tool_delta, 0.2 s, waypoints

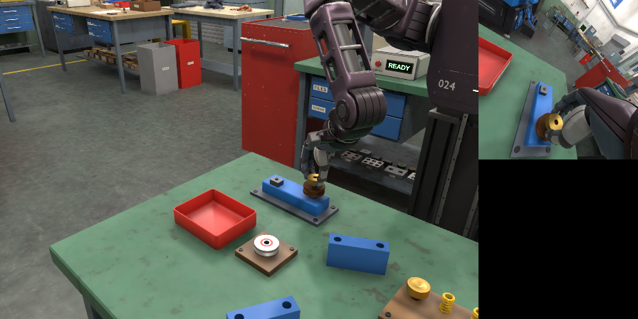R 149 383 679, 0 100 0, -33 0 94, 23, tips 13 21 104, 21 56 105, 5 56 105, -8 36 47, -18 35 43. Base. Camera 1284, 0 45 89, 100 1 0

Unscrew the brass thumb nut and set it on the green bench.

R499500501500500393486t500514497i499493498m500495499r500500500l501499500 B500500500
